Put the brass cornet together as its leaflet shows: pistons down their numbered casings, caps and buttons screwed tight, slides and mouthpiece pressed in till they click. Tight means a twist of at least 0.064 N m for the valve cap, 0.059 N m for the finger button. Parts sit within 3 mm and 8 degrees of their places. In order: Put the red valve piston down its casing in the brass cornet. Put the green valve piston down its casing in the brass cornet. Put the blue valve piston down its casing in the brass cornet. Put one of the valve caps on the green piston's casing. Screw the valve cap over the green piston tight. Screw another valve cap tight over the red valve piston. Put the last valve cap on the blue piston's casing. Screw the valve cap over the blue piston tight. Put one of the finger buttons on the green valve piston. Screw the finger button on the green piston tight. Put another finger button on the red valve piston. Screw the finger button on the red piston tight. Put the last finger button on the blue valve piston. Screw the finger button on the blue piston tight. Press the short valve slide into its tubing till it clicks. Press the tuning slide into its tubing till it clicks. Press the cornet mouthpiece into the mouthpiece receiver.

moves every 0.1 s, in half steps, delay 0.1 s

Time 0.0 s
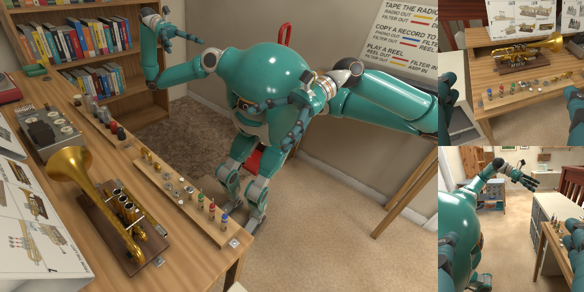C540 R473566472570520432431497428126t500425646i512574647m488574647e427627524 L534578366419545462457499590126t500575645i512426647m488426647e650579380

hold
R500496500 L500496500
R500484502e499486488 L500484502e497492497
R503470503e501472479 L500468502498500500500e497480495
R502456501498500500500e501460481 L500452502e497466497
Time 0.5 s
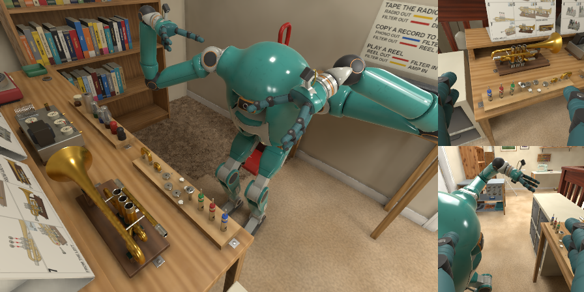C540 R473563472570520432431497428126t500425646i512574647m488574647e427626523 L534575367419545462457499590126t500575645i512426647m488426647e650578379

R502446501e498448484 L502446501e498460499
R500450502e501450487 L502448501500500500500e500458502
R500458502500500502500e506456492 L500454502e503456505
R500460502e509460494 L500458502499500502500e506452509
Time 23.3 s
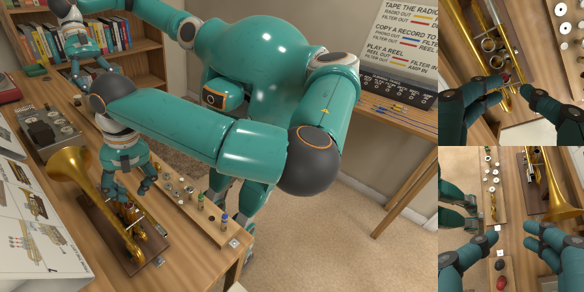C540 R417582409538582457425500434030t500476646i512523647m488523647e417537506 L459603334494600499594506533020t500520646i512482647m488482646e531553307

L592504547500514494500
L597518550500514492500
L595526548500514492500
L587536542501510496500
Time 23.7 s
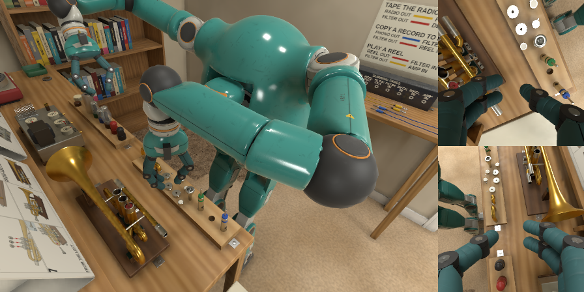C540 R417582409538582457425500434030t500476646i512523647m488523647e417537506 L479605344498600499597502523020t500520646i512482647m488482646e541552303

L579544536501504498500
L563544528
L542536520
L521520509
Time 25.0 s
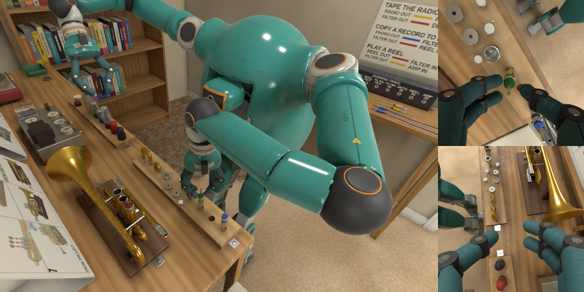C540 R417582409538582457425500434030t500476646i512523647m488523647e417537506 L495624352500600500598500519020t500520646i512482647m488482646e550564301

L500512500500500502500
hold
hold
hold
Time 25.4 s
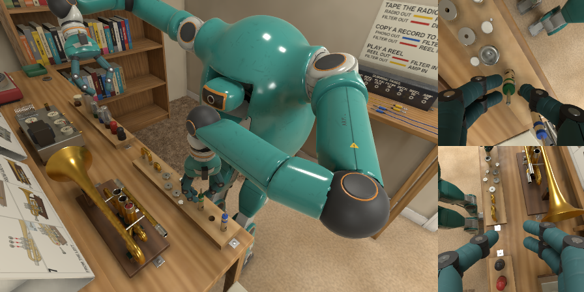C540 R417582409538582457425500434030t500476646i512523647m488523647e417537506 L495627352499600500598501519020t500520646i512482647m488482646e550566301

Lt500495500i500505500m500504500
hold
Lt500495500i500505500
Lt500495500i500505500m500504500
Lt500495500i500505500m500504500
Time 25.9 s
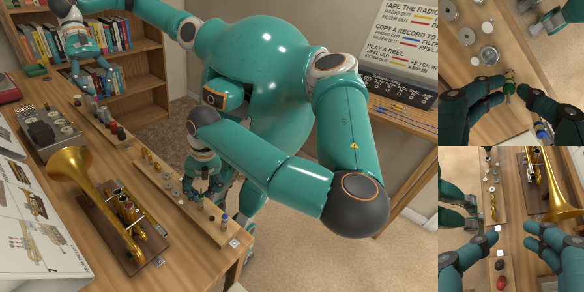C540 R417582409538582457425500434030t500476646i512523647m488523647e417537506 L495627352499600500598501519012t500515646i512486647m488485646e550566301

Lt500495500i500505500m500504500
Lt500500499i500501500m500504501
Lt500497498i500503498m500501499
Lt500493497i500505498m500504498
Lt500488496i500508497m500505497
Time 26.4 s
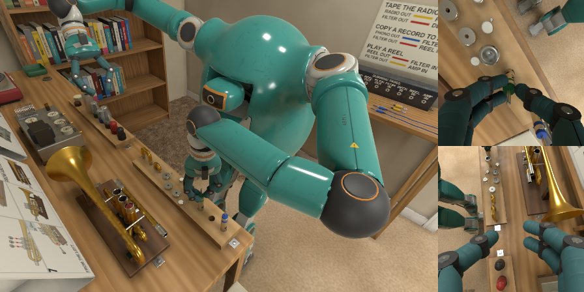C540 R417582409538582457425500434030t500476646i512523647m488523647e417537506 L495627352499600500598501519007t500513646i512489647m488489647e550566301

L500488500t500489496i500507497m500506497
L500464500i500507497m500507497
L493438498m500508497
L482418494
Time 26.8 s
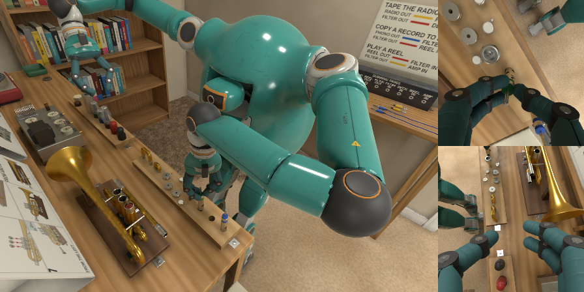C540 R417582409538582457425500434030t500476646i512523647m488523647e417537506 L495624352499600500598501519004t500510645i512490646m488488646e550564301

L462412489e472440503
L440418482500500498500e459446510
L424426476
L417430473
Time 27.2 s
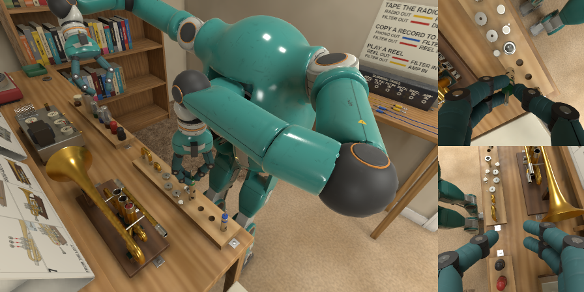C540 R417582409538582457425500434030t500476646i512523647m488523647e417537505 L488606349499600500598501519004t500510645i512490646m488488646e545553301

L417438473
L412440471502500500500
L410454469
L410472469
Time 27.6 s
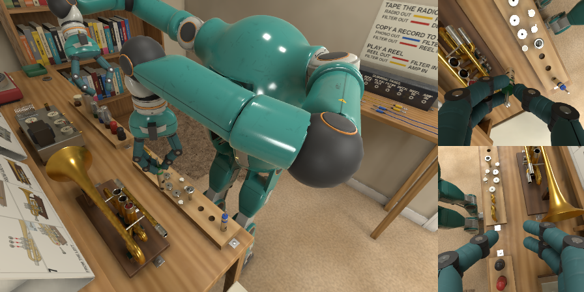C540 R417582409538582457425500434030t500476646i512523647m488523647e417537506 L469592343500600501598500519004t500510645i512490646m488488646e533546306

L419486473
L434496477
L457502484
hold
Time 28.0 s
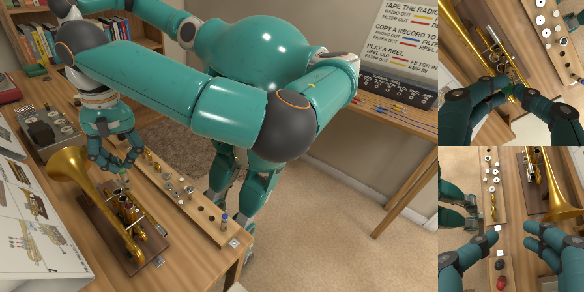C540 R417582409538582457425500434030t500476646i512523647m488523647e417537506 L452587337501600501598499519004t500510645i512490646m488488646e522543313

hold
hold
L500512500497500505500
L500524500496502509500
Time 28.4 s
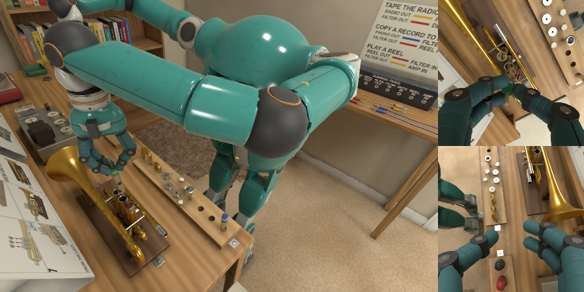C540 R417582409538582457425500434030t500476646i512523647m488523647e417537506 L450588336500600501598500519004t500510645i512490646m488488646e520543314

L502530500
L502526500499500502500
L500522502
L500518502
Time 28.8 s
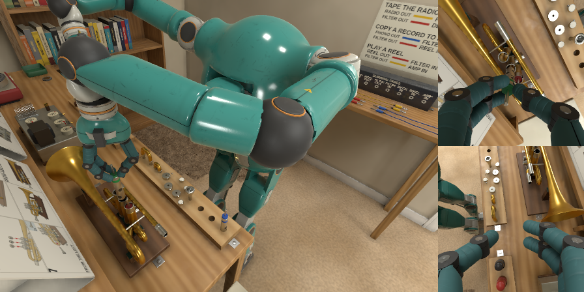C540 R417582409538582457425500434030t500476646i512523647m488523647e417537506 L450593336496600499598504519004t500510645i512490646m488488646e522546313

hold
hold
hold
L500516500500502500500
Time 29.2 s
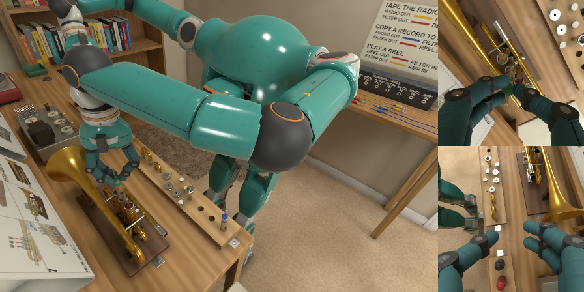C540 R417582409538582457425500434030t500476646i512523647m488523647e417537506 L450596336496600499598504519004t500510645i512490646m488488646e522548312

L500532500500506500500
L500548500500510500500
L500554500500510500500
L500550500500510500500
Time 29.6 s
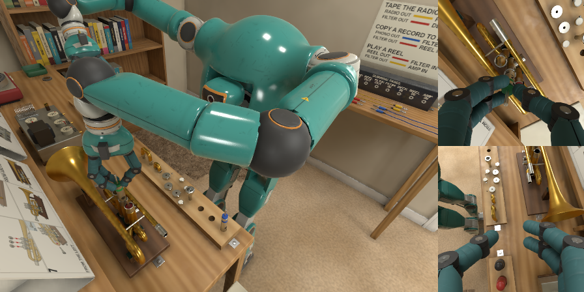C540 R417582409538582457425500434030t500476646i512523647m488523647e417537506 L450602336496600499599504515004t500510645i512490646m488488646e522551312

L500538500500510500500
L500526500
L500516500500500502500
L500508500500490502500
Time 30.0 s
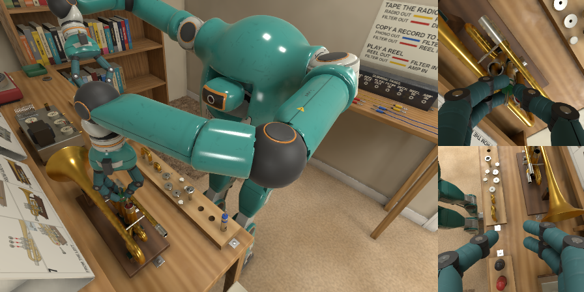C540 R417582409538582457425500434030t500476646i512523647m488523647e417537506 L450610336496600499600504508004t500510645i512490646m488488646e523555312

L500504500500482500500
L498502500500478500500
L500502500500476500500
L500502500500476500500
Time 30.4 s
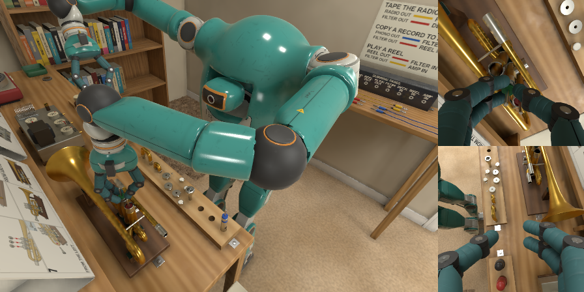C540 R417582409538582457425500434030t500476646i512523647m488523647e417537506 L450611336496600499598504519004t500510645i512490646m488488646e523556312

L500502500500478500500
L498502500500486500500
Li500505498m500509496
hold
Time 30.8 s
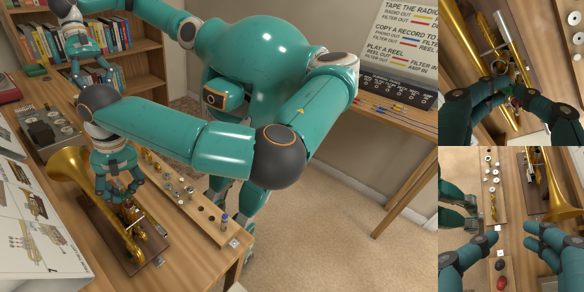C540 R417582409538582457425500434030t500476646i512523647m488523647e417537506 L450611336496600498594505533004t500510645i512491646m488488646e523556312

hold
Lt500496498i500502499m500504498
Lt500499500i500500501m500500501
Lt500501500i500498500m500498500
Lt500502500i500497500m500497500
